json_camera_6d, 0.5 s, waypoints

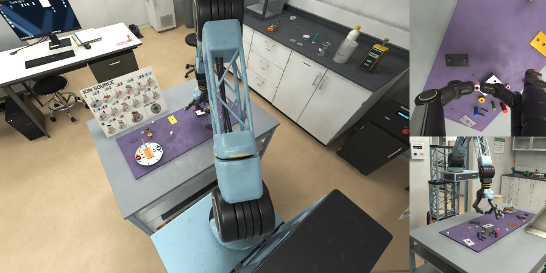R -5 -158 1144, 0 60 80, -89 -37 28, 9, tips 0 -19 157, 30 107 171, 0 14 160, -30 94 176. Base. Camera 914, 0 -61 -80
{"arm": {"position": [-0.005, -0.158, 1.144], "rotation": [-0.465, 0.707, -0.533, -0.885, -0.368, 0.284], "gripper": 0.009, "thumb": [0.000, -0.019, 0.157], "index": [0.030, 0.107, 0.171], "middle": [0.000, 0.014, 0.160], "ring": [-0.030, 0.094, 0.176]}, "base": [0.000, 0.000, 0.000]}

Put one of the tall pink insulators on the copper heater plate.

{"arm": {"position": [-0.163, -0.078, 1.054], "rotation": [-0.124, 0.786, -0.606, -0.992, -0.100, 0.074], "gripper": 0.000, "thumb": [0.000, -0.015, 0.155], "index": [0.030, 0.108, 0.170], "middle": [0.000, 0.007, 0.156], "ring": [-0.030, 0.094, 0.176]}, "base": [0.000, 0.000, 0.000]}
